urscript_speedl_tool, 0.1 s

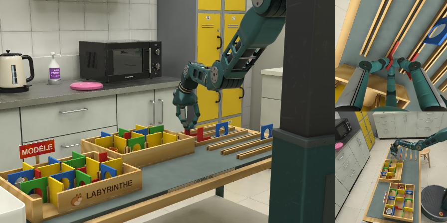R 82 408 1680, 13 99 12, 67 0 -75, 4, tips 0 -13 153, 8 4 151, -8 4 151. Base. Camera 486, 0 20 98, 100 0 0

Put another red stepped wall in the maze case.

speedl(in_tool([0.015, 0.000, -0.089, 0.00, 0.00, 0.00]), a=5)
rq_move(255)
set_thumb([0.000, 0.009, 0.001])
set_index([0.017, -0.003, 0.011])
set_middle([-0.013, 0.010, 0.016])
set_base([0.000, 0.000, 0.00])
